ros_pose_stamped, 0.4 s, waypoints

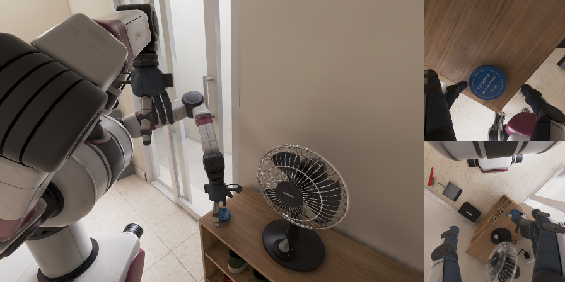R 460 -25 471, 0 0 -100, 0 100 0, 126, tips 0 -75 145, 23 74 147, 0 74 147, -23 74 147. L 618 123 43, 9 -1 -100, -25 -97 -1, 98, tips 0 59 145, 23 -99 133, 0 -57 146, -23 -100 131. Camera 623 -502 629, -4 92 -39, 100 2 -5
right_pose: {position: {x: 0.4596, y: -0.0252, z: 0.4709}, orientation: {x: -0.001, y: -1.000, z: 0.000, w: 0.001}}
right_gripper: {position: 0.1261}
right_thumb: {thumb_x: 0.0000, thumb_y: -0.0753, thumb_z: 0.1451}
right_index: {index_x: 0.0230, index_y: 0.0736, index_z: 0.1467}
right_middle: {middle_x: 0.0000, middle_y: 0.0736, middle_z: 0.1467}
right_ring: {ring_x: -0.0230, ring_y: 0.0736, ring_z: 0.1467}
left_pose: {position: {x: 0.6182, y: 0.1228, z: 0.0432}, orientation: {x: 0.991, y: -0.127, z: 0.044, w: 0.001}}
left_gripper: {position: 0.0977}
left_thumb: {thumb_x: 0.0000, thumb_y: 0.0587, thumb_z: 0.1448}
left_index: {index_x: 0.0230, index_y: -0.0989, index_z: 0.1326}
left_middle: {middle_x: 0.0000, middle_y: -0.0567, middle_z: 0.1464}
left_ring: {ring_x: -0.0230, ring_y: -0.1004, ring_z: 0.1313}

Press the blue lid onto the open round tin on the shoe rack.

right_pose: {position: {x: 0.4595, y: -0.0255, z: 0.4705}, orientation: {x: -0.001, y: -1.000, z: 0.000, w: 0.001}}
left_pose: {position: {x: 0.6054, y: 0.0770, z: 0.0371}, orientation: {x: 0.991, y: -0.128, z: 0.043, w: 0.001}}
left_gripper: {position: 0.0986}
left_thumb: {thumb_x: 0.0000, thumb_y: 0.0595, thumb_z: 0.1445}
left_index: {index_x: 0.0230, index_y: -0.1030, index_z: 0.1286}
left_middle: {middle_x: 0.0000, middle_y: -0.0576, middle_z: 0.1461}
left_ring: {ring_x: -0.0230, ring_y: -0.1032, ring_z: 0.1285}
